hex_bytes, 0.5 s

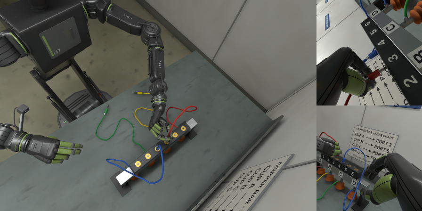R -212 683 182, 70 71 11, 68 -61 -39, 26, tips 15 26 125, 24 67 125, 7 67 125, -10 40 66, -21 39 59. L 130 709 236, 65 11 -75, 76 -5 65, 0, tips 13 -35 124, 17 -51 126, 5 -44 121, -10 -41 57, -22 -41 52. Base. Camera 919, 11 87 48, 99 -12 0

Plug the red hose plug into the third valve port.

7FC8017FD800800800BBC800800800800800800800800800800800800800800800800801802800800800FFF8067D57E78097FB8018008008008008008008008008008017FF7FD
